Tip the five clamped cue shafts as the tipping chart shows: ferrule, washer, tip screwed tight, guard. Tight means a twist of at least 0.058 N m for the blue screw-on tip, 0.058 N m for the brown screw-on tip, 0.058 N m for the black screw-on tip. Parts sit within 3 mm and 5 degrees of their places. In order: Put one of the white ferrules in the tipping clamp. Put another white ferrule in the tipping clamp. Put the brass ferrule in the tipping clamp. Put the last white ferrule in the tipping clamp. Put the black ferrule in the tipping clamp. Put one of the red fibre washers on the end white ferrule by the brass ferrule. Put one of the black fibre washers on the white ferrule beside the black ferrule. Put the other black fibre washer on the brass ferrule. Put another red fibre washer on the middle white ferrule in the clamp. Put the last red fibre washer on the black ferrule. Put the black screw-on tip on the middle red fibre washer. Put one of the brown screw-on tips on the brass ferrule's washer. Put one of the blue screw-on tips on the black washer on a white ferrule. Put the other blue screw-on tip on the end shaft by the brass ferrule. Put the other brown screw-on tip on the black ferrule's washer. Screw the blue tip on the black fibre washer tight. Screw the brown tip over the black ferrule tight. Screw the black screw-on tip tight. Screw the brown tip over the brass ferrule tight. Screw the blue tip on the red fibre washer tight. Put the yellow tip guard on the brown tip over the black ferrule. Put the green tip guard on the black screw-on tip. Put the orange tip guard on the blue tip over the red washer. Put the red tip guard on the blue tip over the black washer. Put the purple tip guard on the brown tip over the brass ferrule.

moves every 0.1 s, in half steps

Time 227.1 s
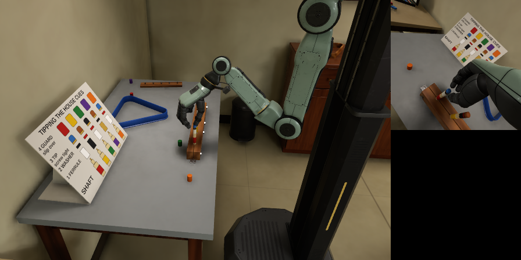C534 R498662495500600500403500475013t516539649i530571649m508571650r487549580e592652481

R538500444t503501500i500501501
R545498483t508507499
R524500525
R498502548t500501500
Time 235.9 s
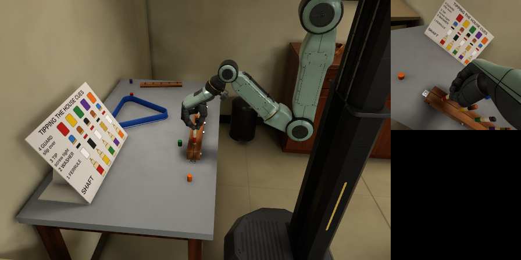C534 R500662493501600499401501514000t521543648i528557646m508566650r487550571e601652479

R496500502502570501500i500498499r500501497
R496500505500574500500
R495500504500562500500
R496498502502534501500i500499500r500501498
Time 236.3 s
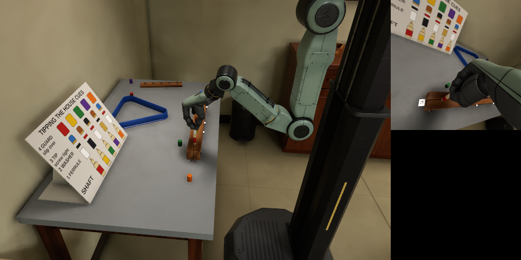C534 R500662493500600500420500561000t519542648i529556646m508566650r486551569e598652480

hold
hold
Rt502520493m499488494
Rt501508498m499495498
Rt500499500i500501500m499500500
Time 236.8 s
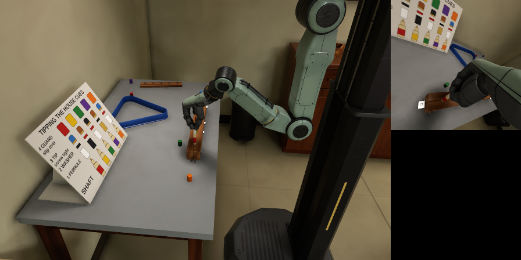C534 R500662493500600500423500564000t519542649i529556646m508567650r486551567e598652480

R499498502500496500500m500501500
R500500500500470500500
R501500498500442500500t500501499i500502500m501501499
R501500498500432500500t500499499i500503500m500502499
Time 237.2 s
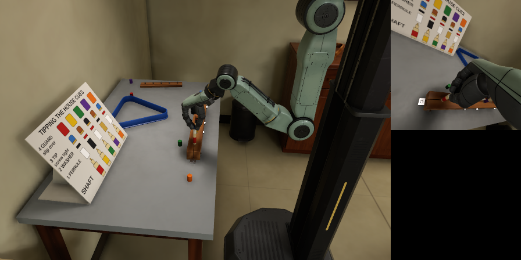C534 R500662493500600500411500545004t519540649i529557646m508568650r486551567e600652480

R501500498500430500500t500495500i501510502m500507500r500499503
R501500498499430502500i501512502r500498507
R501500498499430502500t500497500i501511502r500498509
R504498498500434500500t500501500i501507502m500501500r500498508
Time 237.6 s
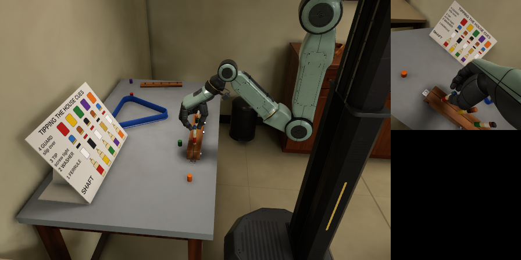C534 R500662493500600501400500493017t519535649i530569648m508574650r487549574e599652479

R503498500498458499500t500503500i501504501r500499505
Rr500500503
Ri500501500
Rr500500501
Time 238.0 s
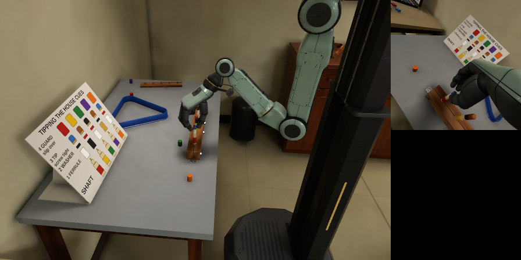C534 R500662493500600500403500475017t519537649i531573649m508574650r487549579e595652480

hold
hold
Rt500503500i500498500m500495499
Rt500505500i500496500m500494499
Rt501500500m500494500
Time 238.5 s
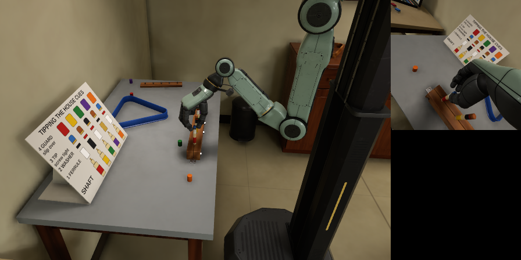C534 R500662492500600500403500475013t519539649i531572650m508570650r487548579e595652480

Rt500499500i500496500m500495500
Ri500496500m500495500
Ri500496500m500495500
Ri500496500m499500500
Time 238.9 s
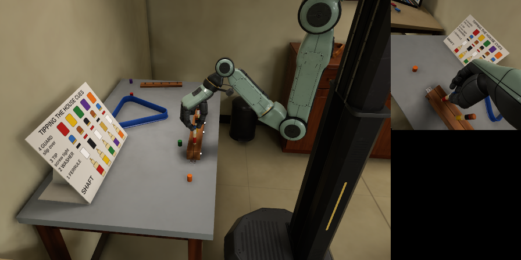C534 R500662492500600500403500475009t519538649i531567650m509566650r487548579e595652480

Ri500496500m500501499
Rt500503499i500499500m500498499
Rt501509498i499499499m500494498r500500499
Rt501513496i499498498m499492497r500500496
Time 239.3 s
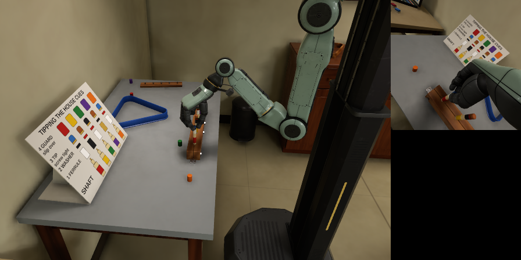C534 R500662492500600500403500475005t520540648i530563649m508565650r487548579e595652480

Rt501512497
R500500500500506500500r500500496
R497500500500518500500i500499500r500500497
R497500500500536500500t500509497r500500497
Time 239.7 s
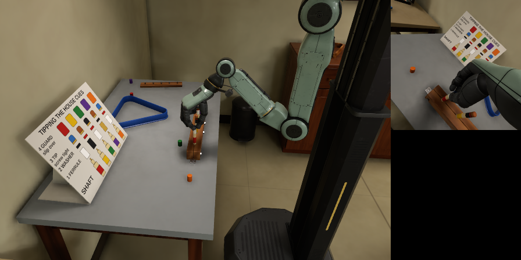C534 R500662493500600500401500485003t520541648i530561648m508565650r487549574e596652479

R497500500502556501500t500511497m500492497r500501497
R497500500502566501500t501515496i500498500m500490496r500501497
R497500500500568500500t502517495i499497499m499489495r500501497
R496500502500570500500t503520493i499495498m498487493r500501497
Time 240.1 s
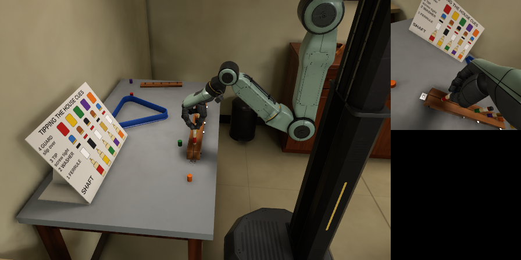C534 R500662493500600500406501534002t518541648i529559648m508566651r487550570e601652479

R496500502502572501500t504522492i499495498m498485492
R496500502502562501500i499497498r500501498
R494500501500534500500t505522492r500502499
R496500499500510500500i500499499
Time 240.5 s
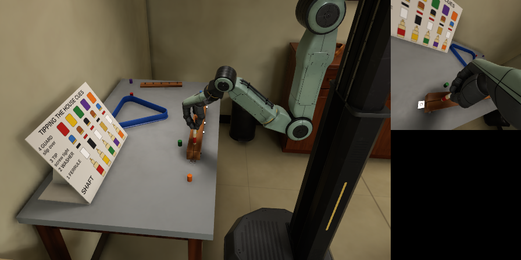C534 R500662493500600500423500564001t517542648i528557646m508565650r487552568e598652480

Rt506522492
hold
Rt504514496m499491496
R496502499t500502499i499500500m500498499
Rt500499500i500501500m500501500
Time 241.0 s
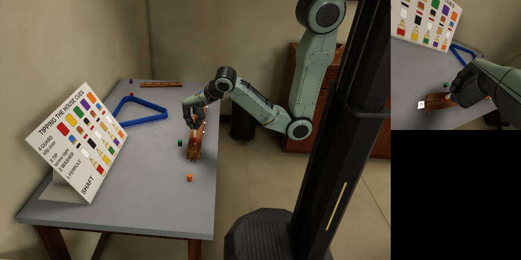C534 R500662493500600500423500564002t516540648i529557646m508566651r487552568e598652480

hold
Rt501500500i500502500m500501500
Rt501500500i500502500m500501500
Rt501498500i500503501m500503500
Ri500503500
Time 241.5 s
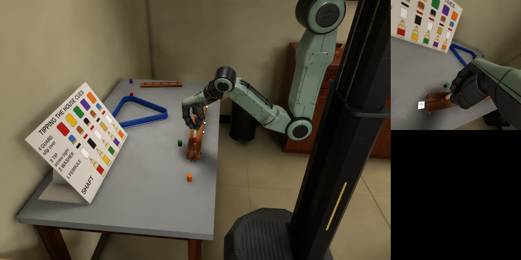C534 R499662493500600500423500564006t516538648i529559646m508568651r487552568e598652480

R500494503i500502500
R500480503t501501500i501505501m500502500r500498503
R501468508500498500500t502502500i501507502m500503499r500497507
R501468518500488500500t502503500i501508503m500502499r500497508
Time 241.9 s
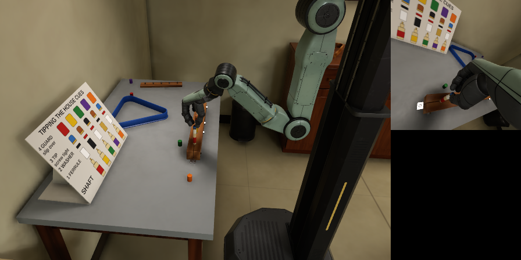C534 R499658494499600500423500564011t518538648i529565647m508571650r487550571e595652480

R502474528500478500500i501506502r500499507
R503488540501472498500r500499505
R506496546501466498500i501502501
R506498549500464500500t501500500r500500502
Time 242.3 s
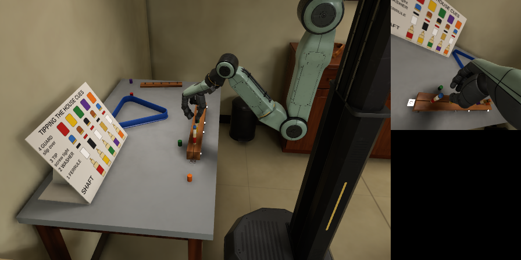C534 R500655502500600500411500546012t519540648i531571649m508572650r487548579e594652480

R510498551500464500500
R508498553500464500500
R508500553500464500500
R506506549500464500500
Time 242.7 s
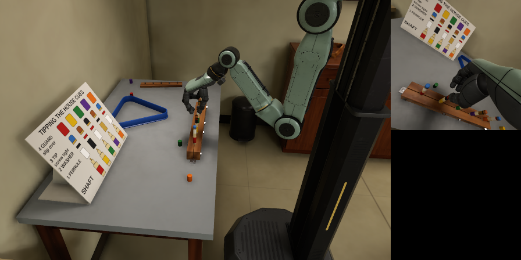C534 R502655514500600500402500519013t520540648i531572650m508572650r487549580e591652482

R505514541500466500500
R503520530502472501500
R503524517502480501500
R501524508500490500500
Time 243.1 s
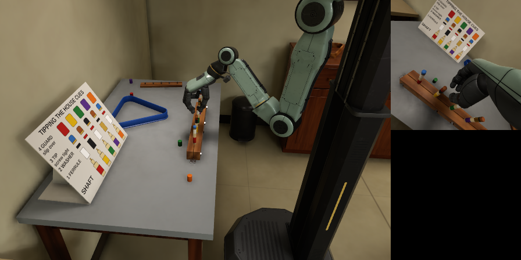C534 R503659521499600500400499497013t520540648i531572650m508572650r487549580e589652484

R500522503
R500516500
R500508500
R500502500
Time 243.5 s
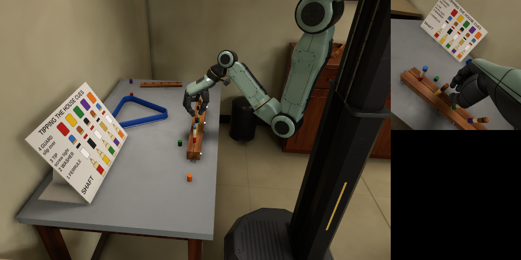C534 R503662521500600500400500496013t520540648i531572650m508572650r487549580e590652483

hold
hold
hold
R489500492
R478500479501498498500
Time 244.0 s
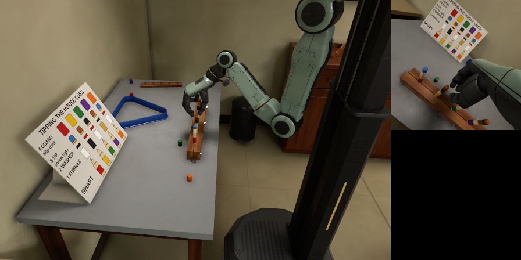C534 R501662520500600500400500496013t520540648i531572650m508572650r487549580e590652484

R484500447
R501500424500500500500
R527500438
R543498475t509508500
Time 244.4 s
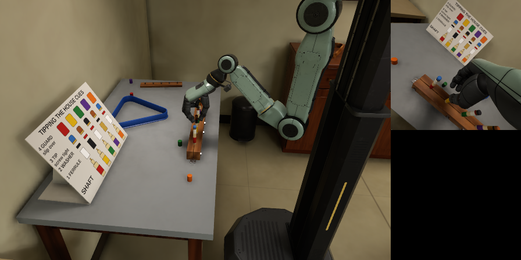C534 R504662508500600501400500496014t519539649i531572650m508572650r487549580e595652480

R530498517t502502500
R506500546
R497502565t499500500m499496499
R499502563t499500500m498490497
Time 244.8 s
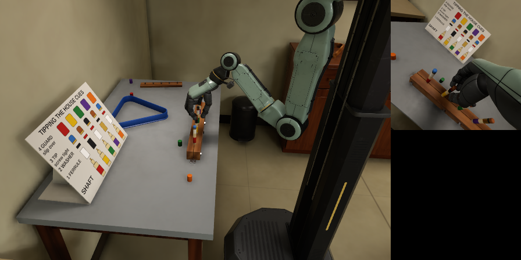C534 R505662516500600500400500495017t520540649i533579652m508574650r487549580e594652480

R480500537
R463500503i497491498m500499500
R470498456i499497499
R494500424
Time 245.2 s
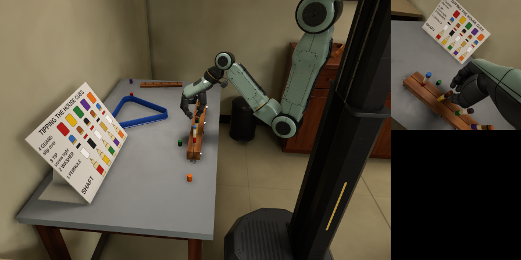C534 R500662514501600500400501496016t512536649i530571650m508572650r487549580e590652483

R526500437i500501500
R542498473t508507499
R530498517
R508500547
